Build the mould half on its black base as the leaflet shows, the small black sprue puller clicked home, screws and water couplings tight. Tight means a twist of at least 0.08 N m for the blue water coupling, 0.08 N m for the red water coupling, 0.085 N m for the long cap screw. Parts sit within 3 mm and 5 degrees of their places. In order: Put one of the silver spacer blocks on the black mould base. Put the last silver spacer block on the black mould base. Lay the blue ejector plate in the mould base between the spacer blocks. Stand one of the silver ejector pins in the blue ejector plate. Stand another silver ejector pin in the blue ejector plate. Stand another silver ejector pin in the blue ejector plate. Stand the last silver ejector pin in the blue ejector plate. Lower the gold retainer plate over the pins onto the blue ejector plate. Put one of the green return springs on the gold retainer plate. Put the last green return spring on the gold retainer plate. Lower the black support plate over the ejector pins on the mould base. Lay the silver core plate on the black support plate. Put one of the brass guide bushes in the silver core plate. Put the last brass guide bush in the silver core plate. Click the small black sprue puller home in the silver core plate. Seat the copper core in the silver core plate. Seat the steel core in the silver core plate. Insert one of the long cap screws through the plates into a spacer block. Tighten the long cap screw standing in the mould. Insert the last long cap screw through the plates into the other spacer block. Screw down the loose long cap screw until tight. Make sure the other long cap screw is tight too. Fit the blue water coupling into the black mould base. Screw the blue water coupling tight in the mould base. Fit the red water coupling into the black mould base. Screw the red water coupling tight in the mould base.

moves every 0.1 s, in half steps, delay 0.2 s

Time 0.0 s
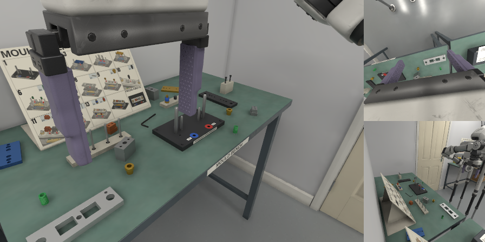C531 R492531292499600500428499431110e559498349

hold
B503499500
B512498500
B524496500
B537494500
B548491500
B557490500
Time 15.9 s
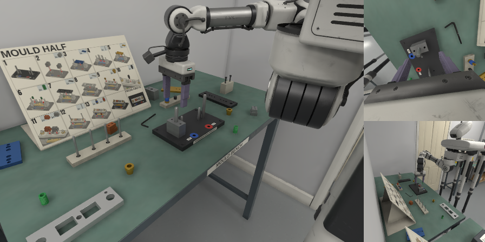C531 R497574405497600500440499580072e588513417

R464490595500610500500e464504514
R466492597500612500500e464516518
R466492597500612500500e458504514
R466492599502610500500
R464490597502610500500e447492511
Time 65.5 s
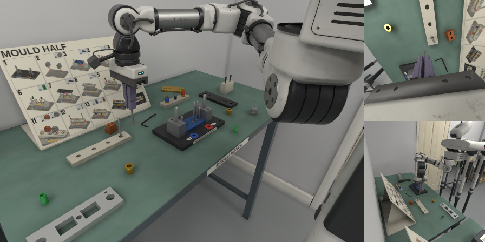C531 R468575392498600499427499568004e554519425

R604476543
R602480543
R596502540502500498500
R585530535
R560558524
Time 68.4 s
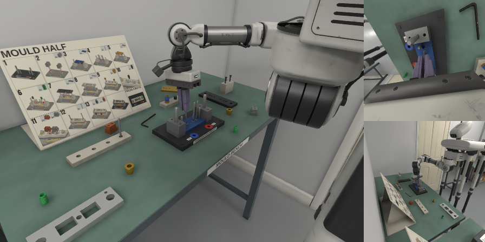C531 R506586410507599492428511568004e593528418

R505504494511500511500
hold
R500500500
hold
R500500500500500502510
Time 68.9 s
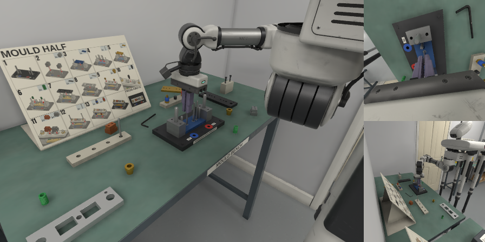C531 R507587409499600500427499569004e599529415

R500500500500500502509
hold
hold
hold
hold
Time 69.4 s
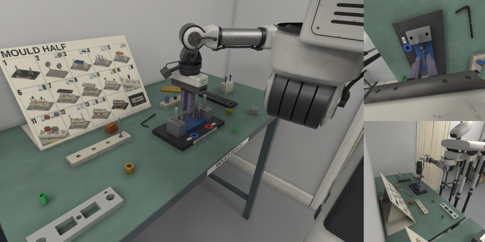C531 R507587409498600500427499569014e599529415

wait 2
R500476500500500500509
R494450499
R467440491500502500500
R432446479500504500500
R405464470500508500500
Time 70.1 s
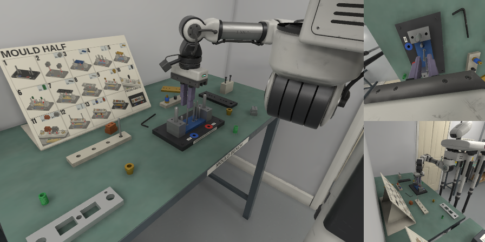C531 R505579408498600500428498569022e597525415

R393482467500512500500
R389496464498514500500
R387500464500514500500
R387504466500514500500e374496515
R391510467500516500500
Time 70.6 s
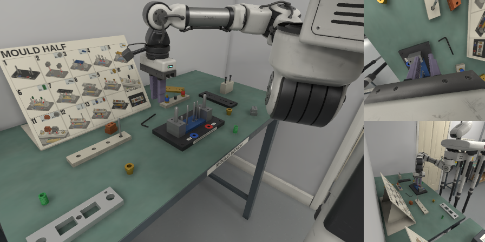C531 R481574400498600499434500575022e574519423

R403522470500512500500
R418528473
R446532482
R473528493
R492518499
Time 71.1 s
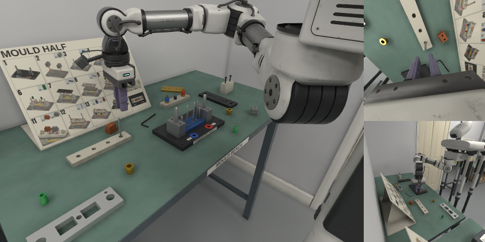C531 R457578392499600499441500581022e544519424

hold
R500502500
hold
hold
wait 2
R500516500
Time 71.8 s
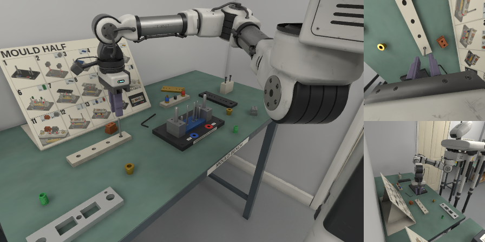C531 R455581392498600499441500581022e541521424

R498532500
R500542500
R500538500
R500528500
R500518500
R500510500
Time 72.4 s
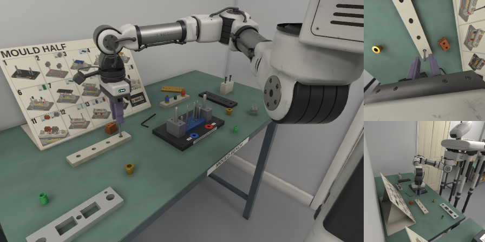C531 R454589392499600499441500581022e540525425

hold
hold
hold
R500500500500502500478
hold
hold
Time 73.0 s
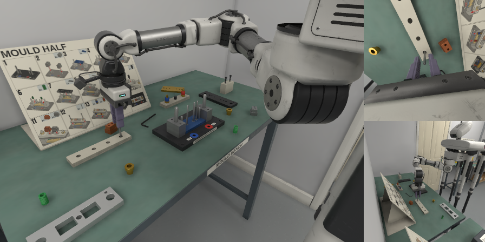C531 R454591392498600499441500581022e540525425

hold
hold
hold
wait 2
R500476500
R502448500
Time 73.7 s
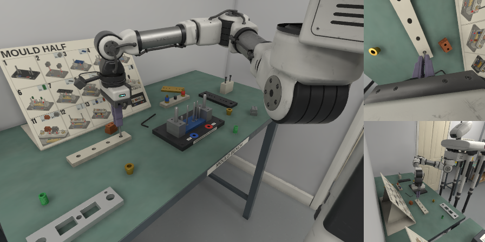C531 R454591392498600499441500581004e540525425

R514422503500502500500
R531412509
R563426517500504500500
R590448523500506500500
R606462529500508498500
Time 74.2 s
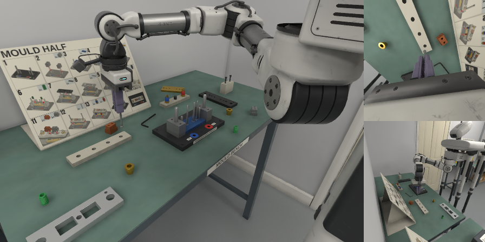C531 R457577393498600499442499582004e544518424

R607464531500508498500
R610464529500508498500
R610464529498508498500
R610468529498508498500
R604482529500510498500e608514465
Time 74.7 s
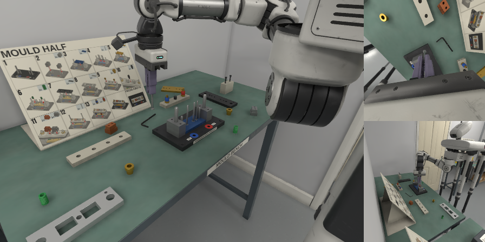C531 R485565400498600500448499585004e578513420

R576530520
R545578513
R519602506
R506594503
R500568500
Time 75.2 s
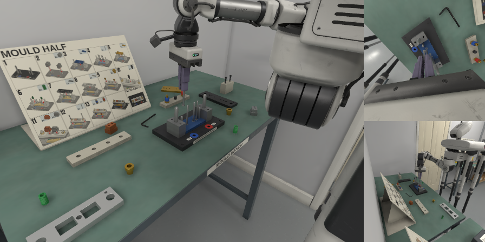C531 R505571406499600500452499588004e595522415

R500542498
R500520500
R500508500
hold
hold
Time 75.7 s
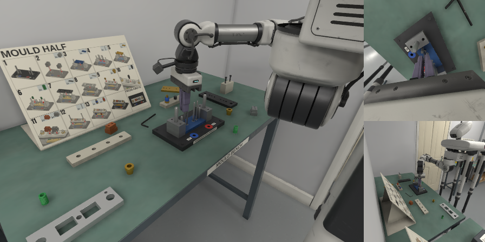C531 R505585406499600500452499588004e596526416

hold
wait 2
R498500504490500495500
R495502508481500490500
R493504509477500488500
R495506508479500490500
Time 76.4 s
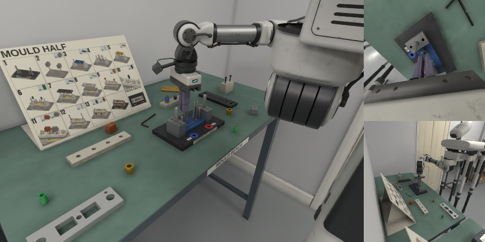C531 R505585407501600496453504588004e595527417

R497506506
R498504504496500498500
R498502504
R498502504502500500500
R502502500510500505500
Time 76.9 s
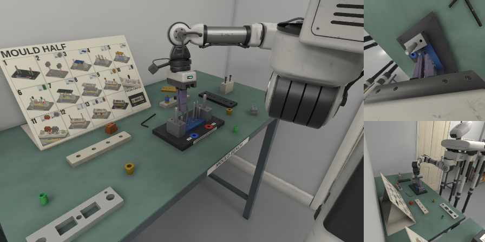C531 R504586408507599484453517587004e590529419

R505502494517500510500
R505502490523500514500
R505502488521500512500
R503502492513500507500
hold
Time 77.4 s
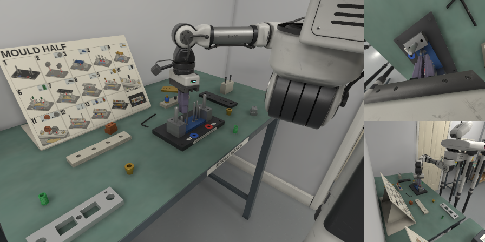C531 R505587407500600498452501588004e595528417

hold
hold
R500500500500500500510
R500500500500500500509
hold
hold
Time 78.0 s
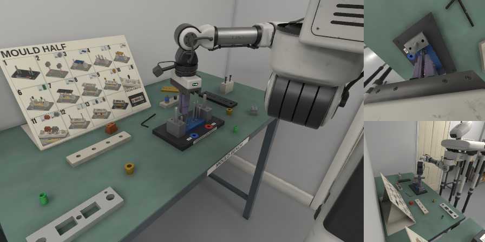C531 R505587406499600500452499588006e596527416

hold
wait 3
R500478500500500500540
R499456506500500500540
R497450532500500500540
R493460564500502500540
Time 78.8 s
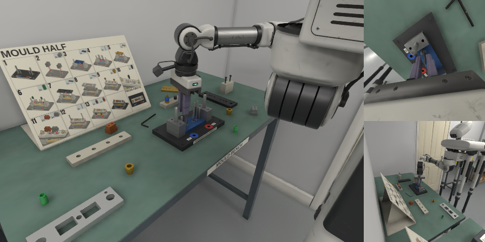C531 R505584406499600500452499588016e596525416

R489482589500514500534
R487504603500526500500
R487518607500528500500
R487524607500524500500
R487526607500522500500
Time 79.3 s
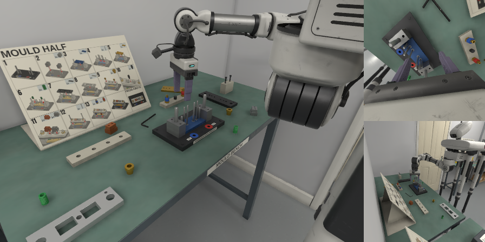C531 R503578423499600500461500592072e594524417

R487528607502522500500
R487526607502520500500
R487528607502520500500
R487528607502520500500
R487528607502520500500
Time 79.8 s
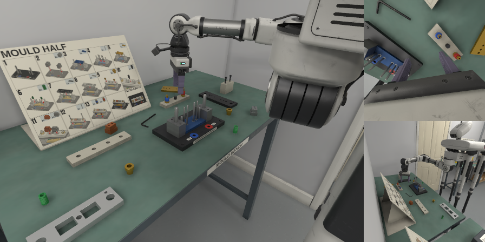C531 R499585453499600499481500598072e584528422

R487528607502520500500
R487528607502520500500
R487528607502522500500
R487528605502522500500
R488530593502520500500
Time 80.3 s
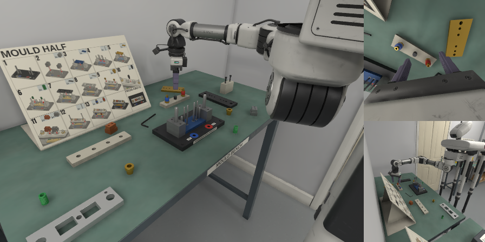C531 R496591477499600499497501600072e571532425

R488532577502516500500
R493530552
R495526528
R499516512
hold
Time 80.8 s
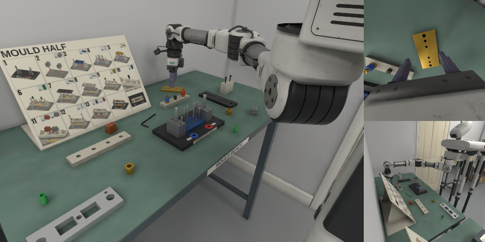C531 R494599499498600499513501599072e548538427

hold
hold
hold
hold
hold
R498514502500502500500
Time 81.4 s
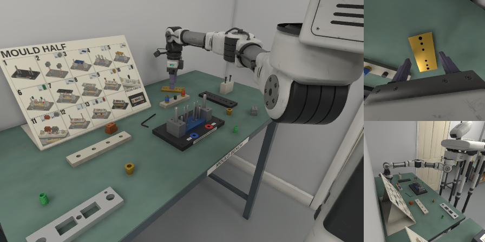C531 R493601500498600500512500599072e548538427

R498528502
R498532500
R500522500
hold
hold
R500500500
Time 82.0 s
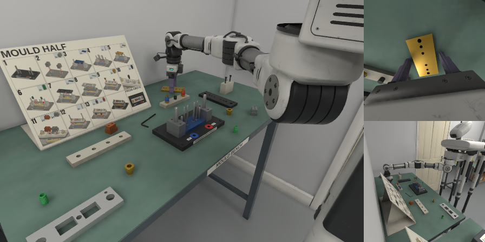C531 R493606500499600500513501599072e547541427

hold
R500500500500500500460
R500500500500500500460
R500500500500500500460
R500500500500500500460
R500500500500500500460
R500500500500500500490
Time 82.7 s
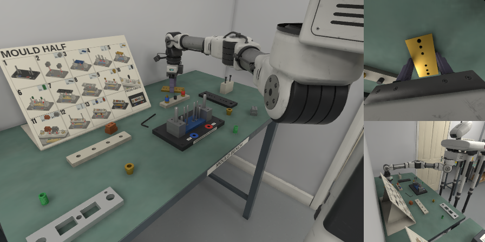C531 R493606500498600500513500599055e547541426

R500500500500500500490
R500500500500500500490
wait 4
R500476498
R501450494
R505428474500498500500
R509426453500494500500
R515440435500482500500
R516460421498470500500
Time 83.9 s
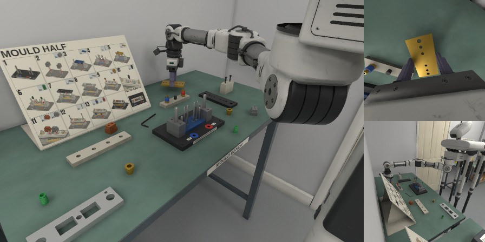C531 R494596497498600500512500599055e551537427

R520474406498464500500e590490489
R521474396498464500500e590490483
R524474388498466500500
R524472388498466500500
R522474386498466500500
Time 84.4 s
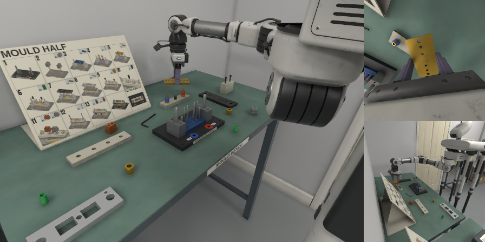C531 R498586475498600501486499599055e573531425

R522474388498464500500
R522474388498464500500
R522474388498466500500
R522474388498466500500
R524476388498466500500
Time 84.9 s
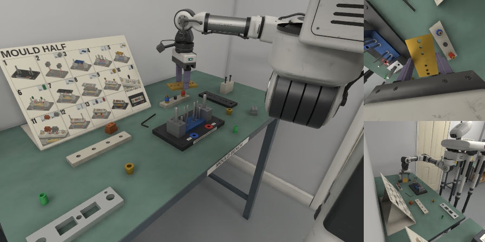C531 R505579443498600501454499589055e593525417

R521478396498464500500
R518482407498464500500
R514498421498472500500
R513514435500482500500
R508524459
